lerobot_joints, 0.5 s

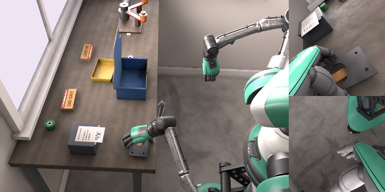R joints 42 128 -44 133 99 -81 -99, 245 -506 998, 16 -73 -66, -46 54 -71, 96, tips 15 -12 123, 21 106 124, 4 106 125, -13 107 122, -28 104 102. L joints 50 -3 -56 86 4 -90 63, 524 -114 865, 2 -10 -100, -100 -8 -1, 94, tips 15 8 124, 21 -101 125, 4 -102 125, -12 -102 122, -27 -98 106. Torso joints 245. Base. Camera 409 538 1905, 10 -66 -75, -99 -15 1
{"right_j1.pos": 42.3, "right_j2.pos": 127.8, "right_j3.pos": -44.0, "right_j4.pos": 133.4, "right_j5.pos": 99.0, "right_j6.pos": -80.8, "right_j7.pos": -98.9, "right_grip.pos": 100, "right_thumb_x.pos": 14.9, "right_thumb_y.pos": -12.1, "right_thumb_z.pos": 123.1, "right_index_x.pos": 21.1, "right_index_y.pos": 105.7, "right_index_z.pos": 124.2, "right_middle_x.pos": 4.0, "right_middle_y.pos": 106.3, "right_middle_z.pos": 125.3, "right_ring_x.pos": -12.5, "right_ring_y.pos": 106.7, "right_ring_z.pos": 121.6, "right_little_x.pos": -28.1, "right_little_y.pos": 104.4, "right_little_z.pos": 102.2, "left_j1.pos": 50.2, "left_j2.pos": -2.7, "left_j3.pos": -56.0, "left_j4.pos": 85.8, "left_j5.pos": 3.7, "left_j6.pos": -89.7, "left_j7.pos": 63.2, "left_grip.pos": 98, "left_thumb_x.pos": 15.1, "left_thumb_y.pos": 7.8, "left_thumb_z.pos": 124.4, "left_index_x.pos": 21.1, "left_index_y.pos": -101.4, "left_index_z.pos": 125.1, "left_middle_x.pos": 3.8, "left_middle_y.pos": -101.9, "left_middle_z.pos": 124.7, "left_ring_x.pos": -12.5, "left_ring_y.pos": -101.7, "left_ring_z.pos": 121.6, "left_little_x.pos": -27.3, "left_little_y.pos": -98.1, "left_little_z.pos": 105.5, "t1.pos": 244.6, "forward.pos": 0.0, "left.pos": 0.0, "turn_left.pos": 0.0}

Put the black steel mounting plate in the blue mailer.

{"right_j1.pos": 42.2, "right_j2.pos": 127.7, "right_j3.pos": -44.0, "right_j4.pos": 133.3, "right_j5.pos": 99.0, "right_j6.pos": -80.9, "right_j7.pos": -98.9, "right_grip.pos": 100, "right_thumb_x.pos": 14.9, "right_thumb_y.pos": -12.0, "right_thumb_z.pos": 123.1, "right_index_x.pos": 21.1, "right_index_y.pos": 105.6, "right_index_z.pos": 124.3, "right_middle_x.pos": 3.9, "right_middle_y.pos": 106.3, "right_middle_z.pos": 125.3, "right_ring_x.pos": -12.6, "right_ring_y.pos": 106.7, "right_ring_z.pos": 121.6, "right_little_x.pos": -28.1, "right_little_y.pos": 104.3, "right_little_z.pos": 102.2, "left_j1.pos": 51.2, "left_j2.pos": -1.9, "left_j3.pos": -57.1, "left_j4.pos": 85.7, "left_j5.pos": 5.6, "left_j6.pos": -89.6, "left_j7.pos": 64.1, "left_grip.pos": 73, "left_thumb_x.pos": 15.2, "left_thumb_y.pos": -5.2, "left_thumb_z.pos": 124.6, "left_index_x.pos": 21.1, "left_index_y.pos": -89.8, "left_index_z.pos": 125.2, "left_middle_x.pos": 3.7, "left_middle_y.pos": -88.9, "left_middle_z.pos": 125.7, "left_ring_x.pos": -12.5, "left_ring_y.pos": -88.1, "left_ring_z.pos": 121.6, "left_little_x.pos": -27.2, "left_little_y.pos": -92.1, "left_little_z.pos": 108.5, "t1.pos": 244.3, "forward.pos": 0.0, "left.pos": 0.0, "turn_left.pos": 0.0}
